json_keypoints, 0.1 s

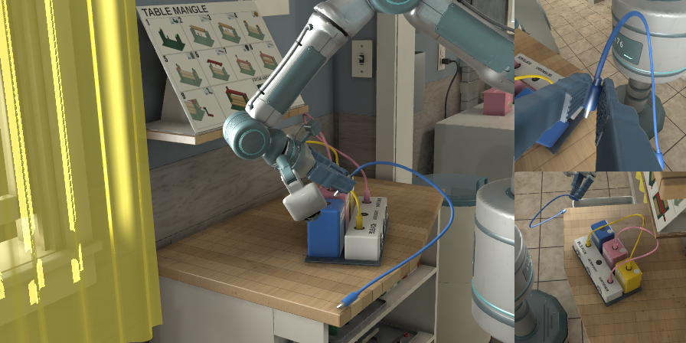R 381 204 214, -44 -74 -51, -69 64 -33, 12. Base. Camera -259 1395 596, 57 -78 -25, -82 -58 -4
{"arm": {"points": [434.3, 292.7, 274.4, 392.4, 193.7, 218.8, 370.3, 214.1, 208.3]}, "base": [0.0, 0.0, 0.000]}

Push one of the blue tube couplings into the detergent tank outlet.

{"arm": {"points": [448.5, 274.3, 260.6, 414.8, 165.8, 220.8, 398.1, 175.0, 214.9]}, "base": [0.0, -0.1, 0.000]}
